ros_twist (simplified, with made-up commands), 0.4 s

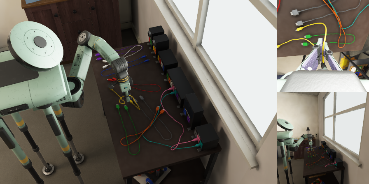R 521 -92 172, 8 -16 -98, -4 -99 16, 0. Base. Camera 276 -1103 1483, 19 61 -77, 95 -33 -3

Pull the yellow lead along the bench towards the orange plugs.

twist: {linear: {x: -0.003, y: -0.157, z: -0.225}, angular: {x: 0.37, y: 0.15, z: 0.00}}
gripper: {position: 0.000}
cmd_vel: {linear: {x: 0.000, y: 0.000}, angular: {z: 0.000}}
